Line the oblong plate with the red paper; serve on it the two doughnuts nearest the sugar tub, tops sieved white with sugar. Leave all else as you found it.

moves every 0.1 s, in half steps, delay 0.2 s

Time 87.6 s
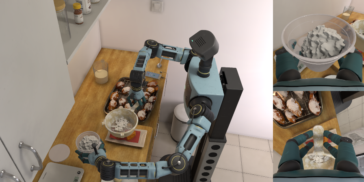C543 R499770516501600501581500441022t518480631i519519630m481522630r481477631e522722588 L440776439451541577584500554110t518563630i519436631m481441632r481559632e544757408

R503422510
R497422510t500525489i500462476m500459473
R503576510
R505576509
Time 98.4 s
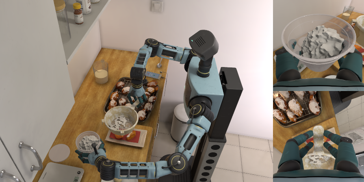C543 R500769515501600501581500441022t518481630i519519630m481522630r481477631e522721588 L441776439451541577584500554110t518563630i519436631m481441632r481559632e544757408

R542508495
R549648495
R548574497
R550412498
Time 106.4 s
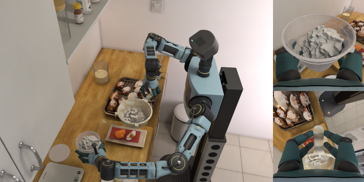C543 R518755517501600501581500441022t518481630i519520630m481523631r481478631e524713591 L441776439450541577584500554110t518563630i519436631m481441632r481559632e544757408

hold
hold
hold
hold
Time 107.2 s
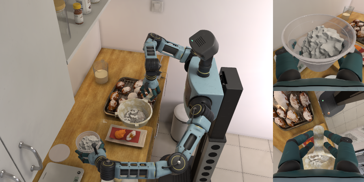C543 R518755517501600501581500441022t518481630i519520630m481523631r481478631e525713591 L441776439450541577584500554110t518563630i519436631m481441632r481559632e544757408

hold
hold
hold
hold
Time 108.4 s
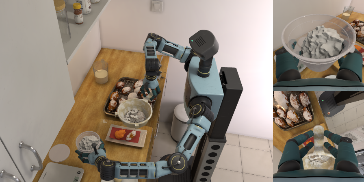C543 R518755517501600501581500441022t518481630i519520630m481523631r481478631e525713591 L441776439450541577584500554110t518563630i519436631m481441632r481559632e544757408

hold
hold
hold
hold
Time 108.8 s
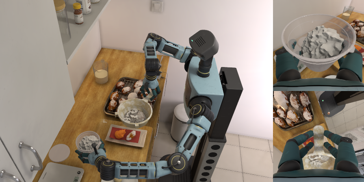C543 R518755517501600501581500441022t518481630i519520630m481523631r481478631e525713591 L441776439450541577584500554110t518563630i519436631m481441632r481559632e544757408

hold
hold
hold
hold
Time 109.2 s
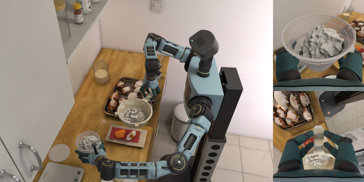C543 R518755517501600501581500441022t518481630i519520630m481523631r481478631e524713591 L441776439450541577584500554110t518563630i519436631m481441632r481559632e544757408

hold
hold
hold
hold
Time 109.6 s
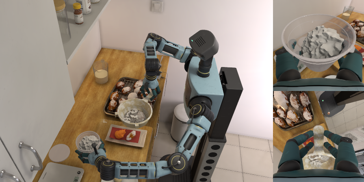C543 R518755517501600501581500441022t518481630i519520630m481523631r481478631e525713591 L441776439450541577584500554110t518563630i519436631m481441632r481559632e544757408

hold
R489618501
R474698500
R464584500
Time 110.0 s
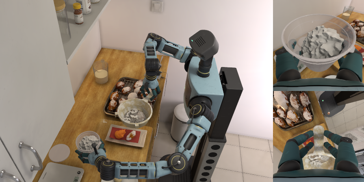C543 R518755517501600501581500441022t518481630i519520630m481523631r481478631e524713591 L441776439450541577584500554110t518563630i519436631m481441632r481559632e544757408

R462406500
R463442499
R468588498
R466552499
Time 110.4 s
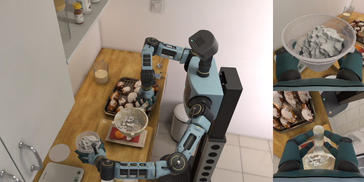C543 R512769516501600501581500441022t518481630i519520630m481523631r481478631e523720591 L440776439451541577584500554110t518563630i519436631m481441632r481559632e544757408

R459410501
R457448500
R467590500
R480552500
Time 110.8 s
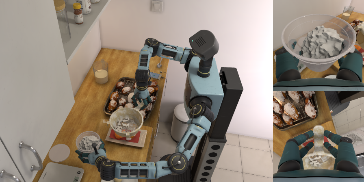C543 R505768516501600501581500441022t518481630i519520630m481523631r481478631e522720589 L440776439450541577584500554110t518563630i519436631m481441632r481559632e544757408

R488410503
R496448502
R506592502
R508554503
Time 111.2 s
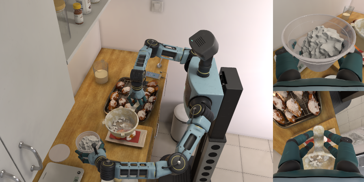C543 R499768515501600501581500441022t518481630i519520630m481523631r481478631e522720588 L440776439451541577584500554110t518563630i519436631m481441632r481559632e544757408

R504410505
R500448503
R507590501
R508552503
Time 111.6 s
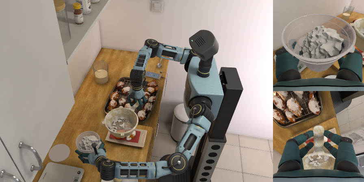C543 R499768515501600501581500441022t518481630i519520630m481523631r481478631e522720588 L440776439451541577584500554110t518563630i519436631m481441632r481559632e544757408

R504410505
R500448503
R507592501
R508554503
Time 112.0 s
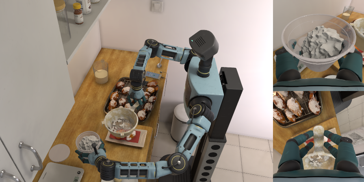C543 R499768515501600501581500441022t518481630i519520630m481523631r481478631e522720588 L440776439451541577584500554110t518563630i519436631m481441632r481559632e544757408

R504410505
R500448503
R507590501
R508552503
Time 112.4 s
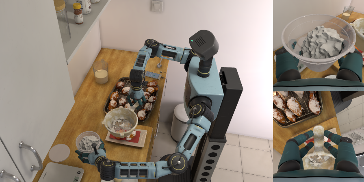C543 R498764515500600501581500441022t518481630i519520630m481523631r481478631e523718587 L440776439451541577584500554110t518563630i519436631m481441632r481559632e544757408

R504410505
R500448503
R507594501
R509568502
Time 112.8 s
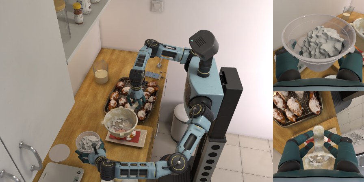C543 R498768515501600501581500441022t518481630i519520630m481523631r481478631e522720588 L440776439451541577584500554110t518563630i519436631m481441632r481559632e544757408

R504414505
R502338504
R509384502
R512458501
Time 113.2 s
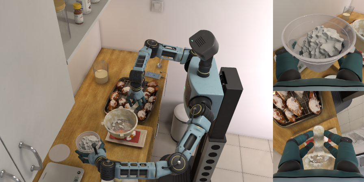C543 R498770515501600501581500441022t518481630i519520630m481523631r481478631e522721588 L440776439451541577584500554110t518563630i519436631m481441632r481559632e544757408

hold
hold
hold
hold
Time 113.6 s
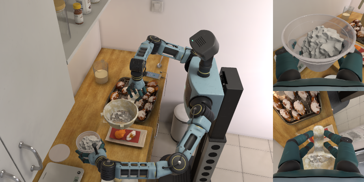C543 R499755515500600501581500441022t518481630i519520630m481523631r481478631e523715586 L441776439450541577584500554110t518563630i519436631m481441632r481559632e544757408

hold
hold
hold
hold
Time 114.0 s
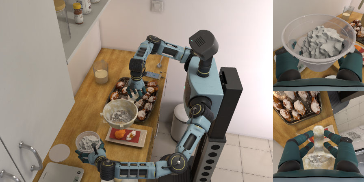C543 R499755515501600501581500441022t518481630i519520630m481523631r481478631e523715586 L441776439451541577584500554110t518563630i519436631m481441632r481559632e544757408

hold
Ri500461477m500458474
hold
hold
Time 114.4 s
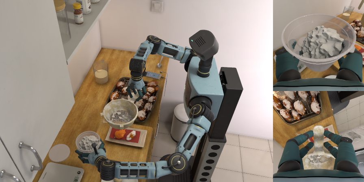C543 R499755515501600501581500441022t518481630i519520630m481523631r481478631e523715586 L441776439451541577584500554110t518563630i519436631m481441632r481559632e544757408

hold
hold
hold
hold
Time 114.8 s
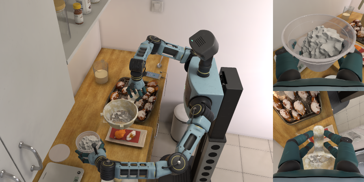C543 R499755515501600501581500441022t518481630i519520630m481523631r481478631e523715586 L441776439450541577584500554110t518563630i519436631m481441632r481559632e544757408

hold
hold
hold
hold
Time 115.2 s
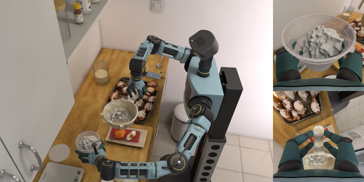C543 R499755515501600501581500441022t518481630i519520630m481523631r481478631e523715586 L441776439450541577584500554110t518563630i519436631m481441632r481559632e544757408

hold
hold
hold
hold
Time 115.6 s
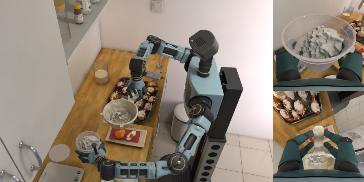C543 R499755515501600501581500441022t518481630i519520630m481523631r481478631e523715586 L441776439450541577584500554110t518563630i519436631m481441632r481559632e544757408

hold
hold
hold
hold
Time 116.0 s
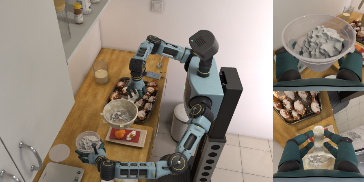C543 R499755515501600501581500441022t518481630i519520630m481523631r481478631e523715586 L441776439450541577584500554110t518563630i519436631m481441632r481559632e544757408

hold
hold
hold
hold
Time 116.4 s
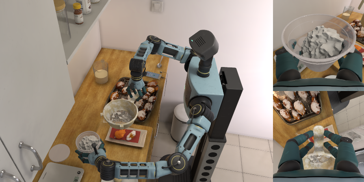C543 R499755515501600501581500441022t518481630i519520630m481523631r481478631e523715586 L441776439450541577584500554110t518563630i519436631m481441632r481559632e544757408

hold
hold
hold
hold
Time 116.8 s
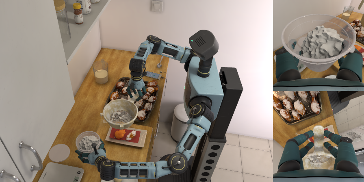C543 R499755515501600501581500441022t518481630i519520630m481523631r481478631e523715586 L441776439450541577584500554110t518563630i519436631m481441632r481559632e544757408

hold
hold
hold
hold
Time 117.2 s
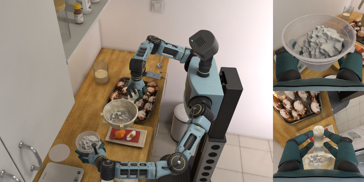C543 R499755515501600501581500441022t518481630i519520630m481523631r481478631e523715586 L441776439450541577584500554110t518563630i519436631m481441632r481559632e544757408

hold
hold
hold
hold
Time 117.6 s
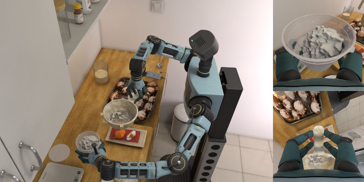C543 R499755515501600501581500441022t518481630i519520630m481523631r481478631e523715586 L441776439450541577584500554110t518563630i519436631m481441632r481559632e544757408

hold
hold
hold
hold
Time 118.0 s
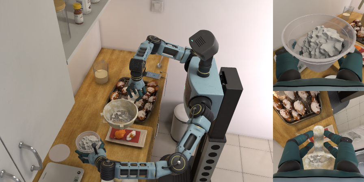C543 R499755515501600501581500441022t518481630i519520630m481523631r481478631e523715586 L441776439450541577584500554110t518563630i519436631m481441632r481559632e544757408

hold
hold
hold
hold
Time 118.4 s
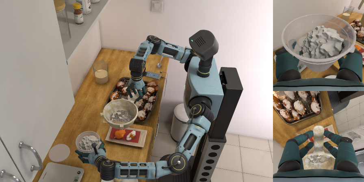C543 R499755515501600501581500441022t518481630i519520630m481523631r481478631e523715586 L441776439450541577584500554110t518563630i519436631m481441632r481559632e544757408

hold
hold
hold
R514618501
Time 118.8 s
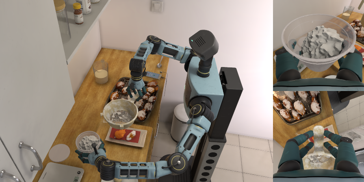C543 R499755515501600501581500441022t518481630i519520630m481523631r481478631e523715586 L441776439450541577584500554110t518563630i519436631m481441632r481559632e544757408

R528698499
R541584499
R548404500
R548440497
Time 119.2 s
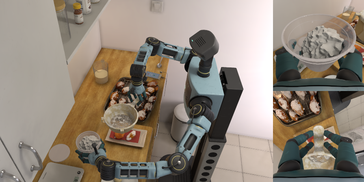C543 R500770515500600502581501441022t518481630i519520630m481523631r481478631e522721588 L441776439450541577584500554110t518563630i519436631m481441632r481559632e544757408

R551588497
R538550500
R519406502
R508446503
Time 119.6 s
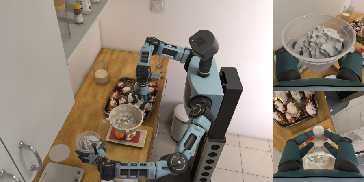C543 R507769514500600501581501441022t518481630i519520630m481523631r481478631e522720589 L441775439450540577584500554110t518563630i519436631m481441632r481559632e545757407

R510590503
R510550503
R506404505
R505444504
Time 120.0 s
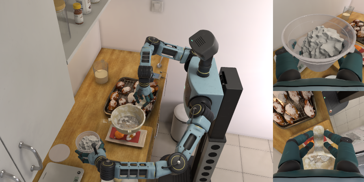C543 R509770514500600501581500441022t518481630i519520630m481523631r481478631e522720589 L441776439450541577584500554110t518563630i519436631m481441632r481559632e544757408

R510588503
R510550503
R505406504
R505446504
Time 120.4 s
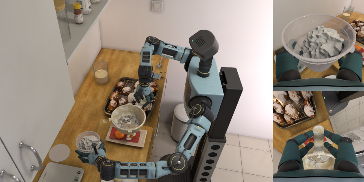C543 R510769514500600501581500441022t518481630i519520630m481523631r481478631e522720589 L441776439450541577584500554110t518563630i519436631m481441632r481559632e544757408

R510590503
R510550503
R506406505
R505446504
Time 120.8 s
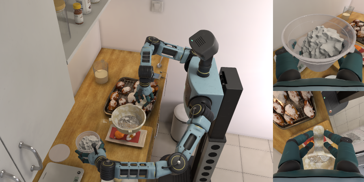C543 R510774514500600501581500441022t518481630i519520630m481523631r481478631e522723589 L441776439450541577584500554110t518563630i519436631m481441632r481559632e545757408

R510590503
R510550503
R506406505
R505446504
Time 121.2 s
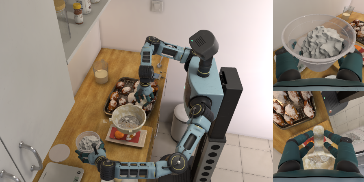C543 R510770514500600501581500441022t518481630i519520630m481523631r481478631e522720589 L441776439450541577584500554110t518563630i519436631m481441632r481559632e544757408

R510592503
R510564503
R506410505
R506336505
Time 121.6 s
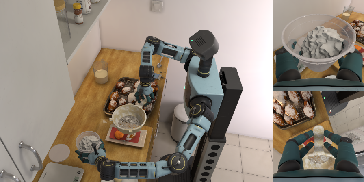C543 R511774514500600501581500441022t518481630i519520630m481523631r481478631e522723590 L441776439450541577584500554110t518563630i519436631m481441632r481559632e544757408

R510382503
hold
hold
hold
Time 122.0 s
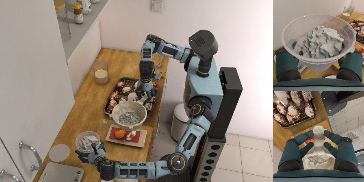C543 R511756515500600501581500441022t518481630i519520630m481523631r481478631e524714589 L441776439451541577584500554110t518563630i519436631m481441632r481559632e544757408

hold
hold
hold
hold
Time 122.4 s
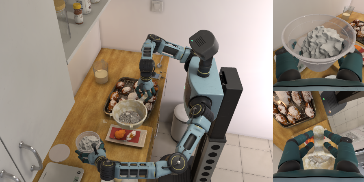C543 R511755515501600501581500441022t518481630i519520630m481523631r481478631e524714589 L440776439451541577584500554110t518563630i519436631m481441632r481559632e544757408

hold
hold
hold
hold
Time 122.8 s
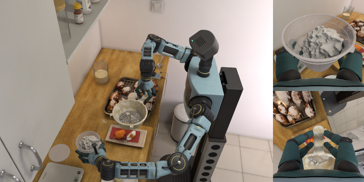C543 R511755515501600501581500441022t518481630i519520630m481523631r481478631e524714589 L441776439450541577584500554110t518563630i519436631m481441632r481559632e544757408

hold
hold
hold
hold
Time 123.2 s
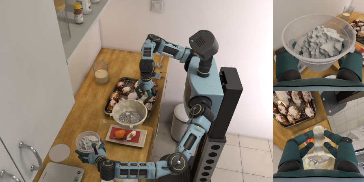C543 R511755515501600501581500441022t518481630i519520630m481523631r481478631e524714589 L441776439451541577584500554110t518563630i519436631m481441632r481559632e544757408

hold
hold
hold
hold
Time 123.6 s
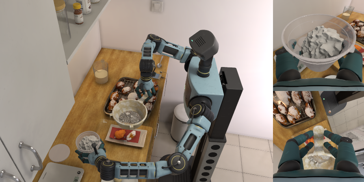C543 R511755515501600501581500441022t518481630i519520630m481523631r481478631e524714589 L441776439450541577584500554110t518563630i519436631m481441632r481559632e544757408

hold
hold
hold
hold
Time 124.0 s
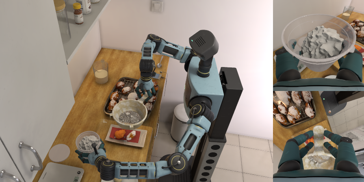C543 R511755515501600501581500441022t518481630i519520630m481523631r481478631e524714589 L441776439450541577584500554110t518563630i519436631m481441632r481559632e544757408

hold
hold
hold
hold
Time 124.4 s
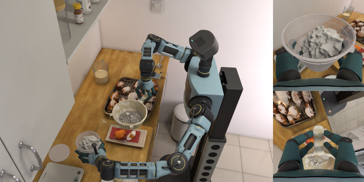C543 R511755515501600501581500441022t518481630i519520630m481523631r481478631e524714589 L441776439450541577584500554110t518563630i519436631m481441632r481559632e544757408

hold
hold
hold
hold
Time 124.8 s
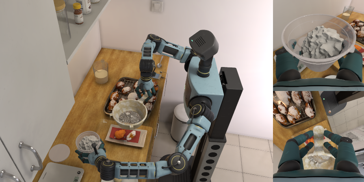C543 R511755515501600501581500441022t518481630i519520630m481523631r481478631e524714589 L441776439450541577584500554110t518563630i519436631m481441632r481559632e544757408

hold
hold
hold
hold
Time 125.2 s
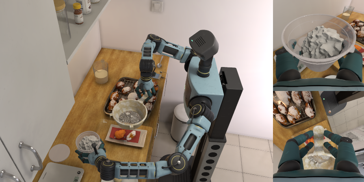C543 R511755515501600501581500441022t518481630i519520630m481523631r481478631e524714589 L441776439450541577584500554110t518563630i519436631m481441632r481559632e544757408

hold
hold
hold
hold
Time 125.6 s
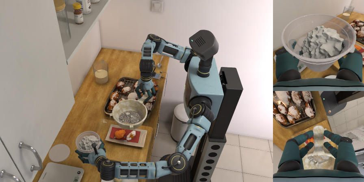C543 R511755515501600501581500441022t518481630i519520630m481523631r481478631e524714589 L441776439450541577584500554110t518563630i519436631m481441632r481559632e544757408

hold
hold
hold
hold
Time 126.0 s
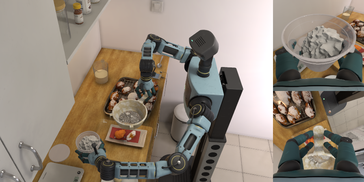C543 R511755515501600501581500441022t518481630i519520630m481523631r481478631e524714589 L441776439450541577584500554110t518563630i519436631m481441632r481559632e544757408

hold
hold
hold
hold
